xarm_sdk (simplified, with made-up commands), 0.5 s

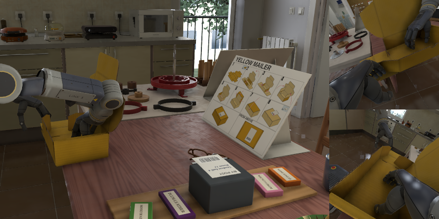R 525 25 770, -26 -1 -97, -13 99 3, 73, tips 15 3 124, 21 90 126, 4 90 125, -12 91 122, -27 92 108. L 398 244 780, 3 -37 -93, -100 -6 0, 53, tips 15 -13 124, 21 -81 125, 4 -81 125, -13 -82 122, -27 -83 109. Base. Camera 392 -1042 1219, 36 89 -30, 93 -37 1
right.set_servo_cartesian([524.9, 25.5, 769.7, 178.3, -14.9, -172.0])
right.set_gripper_position(644)
right.move_thumb(15.0, 2.7, 124.3)
right.move_index(21.1, 90.5, 125.6)
right.move_middle(3.9, 90.4, 125.4)
right.move_ring(-12.4, 91.2, 121.6)
right.move_little(-27.2, 92.5, 108.0)
left.set_servo_cartesian([398.3, 244.3, 779.6, -179.8, -22.0, -86.6])
left.set_gripper_position(471)
left.move_thumb(14.8, -12.8, 124.2)
left.move_index(20.9, -80.7, 125.2)
left.move_middle(3.9, -81.3, 125.0)
left.move_ring(-12.6, -81.6, 121.5)
left.move_little(-27.1, -83.5, 109.2)
base.move(0.0, 0.0, 0.0)

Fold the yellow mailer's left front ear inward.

right.set_servo_cartesian([519.1, 23.5, 761.7, 179.9, -16.2, -171.8])
right.set_gripper_position(639)
right.move_thumb(15.0, 3.6, 124.3)
right.move_index(21.0, 90.0, 125.5)
right.move_middle(4.0, 90.7, 125.7)
right.move_ring(-13.2, 94.5, 121.7)
right.move_little(-27.2, 92.6, 108.0)
left.set_servo_cartesian([439.5, 183.1, 786.0, -180.0, -21.8, -86.1])
left.set_gripper_position(476)
left.move_thumb(15.0, -12.9, 124.2)
left.move_index(20.9, -80.8, 125.2)
left.move_middle(4.0, -81.0, 125.0)
left.move_ring(-12.6, -81.3, 121.5)
base.move(-0.1, 0.0, 0.0)
